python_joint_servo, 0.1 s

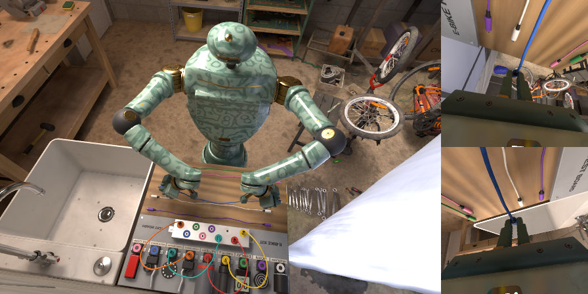R joints 110 19 -123 96 135 -123 33, 462 -226 88, -8 -64 -76, 99 -12 1, 11. L joints 113 26 -124 101 133 -121 31, 457 252 101, -8 61 -79, -99 -14 -1, 11. Torso joints 319. Base. Camera 823 40 997, -55 -5 -83, -13 99 3
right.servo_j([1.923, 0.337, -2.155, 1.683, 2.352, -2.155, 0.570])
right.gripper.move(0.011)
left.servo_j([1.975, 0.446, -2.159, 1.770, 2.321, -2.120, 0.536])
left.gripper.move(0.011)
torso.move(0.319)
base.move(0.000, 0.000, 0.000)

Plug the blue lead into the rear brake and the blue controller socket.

right.servo_j([1.951, 0.418, -2.091, 1.642, 2.388, -2.130, 0.522])
right.gripper.move(0.000)
left.servo_j([2.021, 0.497, -2.087, 1.733, 2.392, -2.083, 0.501])
left.gripper.move(0.000)
